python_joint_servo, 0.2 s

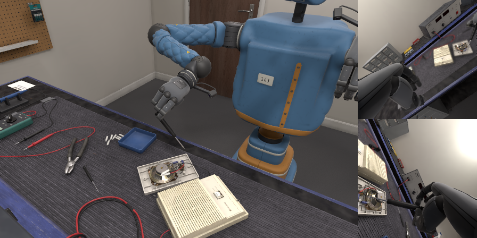R joints 102 47 -100 117 18 -77 64, 631 -230 151, 55 -38 -74, 84 27 48, 0, tips 17 38 107, 25 60 109, 6 45 63, -14 43 56. L joints 113 51 -66 125 84 -104 71, 438 201 280, 0 0 -100, -100 0 0, 22, tips 17 -27 124, 25 -66 125, 6 -66 125, -14 -67 121. Torso joints 329. Camera 1105 159 548, -69 -46 -55, -55 83 0
right.servo_j([1.784, 0.814, -1.739, 2.034, 0.313, -1.344, 1.109])
right.gripper.move(0.000)
right.move_thumb(0.017, 0.038, 0.107)
right.move_index(0.025, 0.060, 0.109)
right.move_middle(0.006, 0.045, 0.063)
right.move_ring(-0.014, 0.043, 0.056)
left.servo_j([1.981, 0.882, -1.151, 2.184, 1.469, -1.814, 1.247])
left.gripper.move(0.022)
left.move_thumb(0.017, -0.027, 0.124)
left.move_index(0.025, -0.066, 0.125)
left.move_middle(0.006, -0.066, 0.125)
left.move_ring(-0.014, -0.067, 0.121)
torso.move(0.329)

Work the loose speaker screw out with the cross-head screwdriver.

right.servo_j([1.760, 0.800, -1.699, 2.009, 0.389, -1.421, 1.180])
right.move_thumb(0.019, 0.043, 0.104)
right.move_index(0.025, 0.054, 0.106)
left.move_ring(-0.015, -0.067, 0.121)
